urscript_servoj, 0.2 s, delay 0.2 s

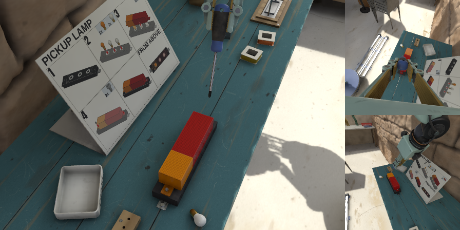R joints -12 44 88 44 58 -118, 822 375 336, -14 57 -81, 97 23 -1, 30. Torso joints 243. Camera 623 1045 801, 28 -60 -75, -90 -43 0
servoj([-0.2115, 0.7623, 1.5413, 0.7659, 1.0196, -2.0627])
rq_move(211)
set_torso([0.243])

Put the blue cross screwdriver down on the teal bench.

servoj([-0.1301, 0.7979, 1.6073, 0.9898, 1.0827, -1.8599])
rq_move(255)
